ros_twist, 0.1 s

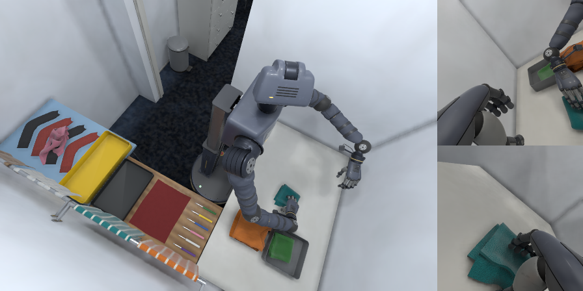R 490 -79 809, -1 23 -97, -3 97 23, 76, tips 15 1 124, 21 92 126, 4 92 125, -13 93 121, -28 94 107. L 622 118 1078, 9 -26 -96, -31 91 -28, 48, tips 15 -16 124, 21 -79 125, 4 -78 125, -13 -79 121, -28 -81 109. Base. Camera 48 -497 2085, -10 38 -92, 85 51 12

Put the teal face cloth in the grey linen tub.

right_twist: {linear: {x: -0.007, y: 0.006, z: -0.025}, angular: {x: -0.12, y: 0.02, z: -0.01}}
right_gripper: {position: 0.076}
right_thumb: {thumb_x: 0.000, thumb_y: 0.000, thumb_z: 0.000}
right_index: {index_x: 0.000, index_y: 0.000, index_z: 0.000}
right_middle: {middle_x: 0.000, middle_y: 0.000, middle_z: 0.000}
right_ring: {ring_x: 0.000, ring_y: 0.000, ring_z: 0.000}
right_little: {little_x: 0.000, little_y: 0.000, little_z: 0.000}
left_twist: {linear: {x: 0.000, y: 0.000, z: 0.000}, angular: {x: 0.00, y: 0.00, z: 0.00}}
left_gripper: {position: 0.048}
left_thumb: {thumb_x: 0.000, thumb_y: 0.000, thumb_z: 0.000}
left_index: {index_x: 0.000, index_y: 0.000, index_z: 0.000}
left_middle: {middle_x: 0.000, middle_y: 0.000, middle_z: 0.000}
left_ring: {ring_x: 0.000, ring_y: 0.000, ring_z: 0.000}
left_little: {little_x: 0.000, little_y: 0.000, little_z: 0.000}
cmd_vel: {linear: {x: 0.000, y: 0.000}, angular: {z: 0.00}}
